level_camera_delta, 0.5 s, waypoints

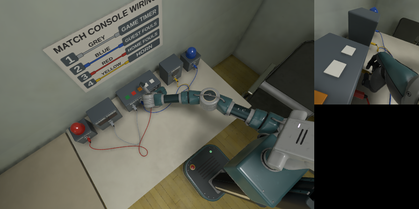R -39 1002 495, -20 93 31, 83 -1 56, 6, tips 16 32 106, 18 60 108, 7 45 63, -10 43 56, -22 42 51. Base. Camera 1042, -4 92 38, 100 4 0

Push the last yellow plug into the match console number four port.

R534426454511497508523t499484502i498518499m500499511r500496509l500498507 B500500500
